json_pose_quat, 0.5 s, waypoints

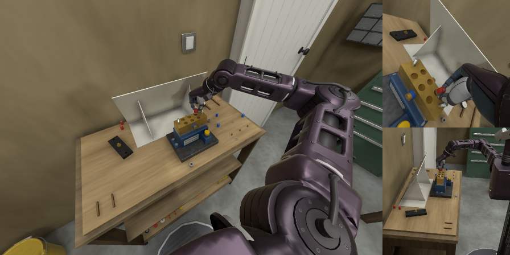R 475 -292 193, 0 0 -100, 95 33 0, 4, tips 13 26 105, 13 50 106, 5 37 56, -8 34 50, -18 34 46. Base. Head -32 47. Camera 118 -45 541, 58 -36 -73, -53 -85 0
{"arm": {"position": [0.475, -0.292, 0.193], "rotation": [0.001, 0.581, 0.814, 0.001], "gripper": 0.004, "thumb": [0.013, 0.026, 0.105], "index": [0.013, 0.050, 0.106], "middle": [0.005, 0.037, 0.056], "ring": [-0.008, 0.034, 0.050], "little": [-0.018, 0.034, 0.046]}, "base": [0.000, 0.000, 0.000], "head": [-0.558, 0.819]}

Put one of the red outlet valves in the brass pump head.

{"arm": {"position": [0.479, -0.294, 0.185], "rotation": [-0.011, 0.581, 0.814, -0.004], "gripper": 0.000, "thumb": [0.013, 0.032, 0.103], "index": [0.014, 0.044, 0.104], "middle": [0.005, 0.037, 0.057], "little": [-0.018, 0.034, 0.045]}, "base": [0.000, 0.000, -0.001]}
